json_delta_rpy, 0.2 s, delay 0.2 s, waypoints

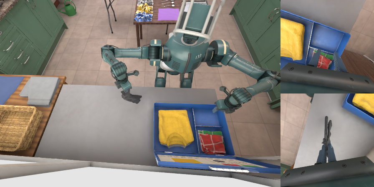R 346 -394 1034, 0 -1 -100, 78 62 -1, 6. L 432 186 965, 0 -1 -100, -10 100 -1, 41. Base. Camera 723 -242 1725, -46 -7 -89, -7 100 -5

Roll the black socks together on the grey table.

{"right": {"position": {"x": 9.7, "y": -25.6, "z": -6.5}, "rotation": {"roll": 0.0, "pitch": 0.0, "yaw": -0.2}}, "left": {"rotation": {"roll": 0.0, "pitch": 0.0, "yaw": 0.8}}, "base": {"forward": 0.0, "left": 0.1, "turn_left": 0.0}}
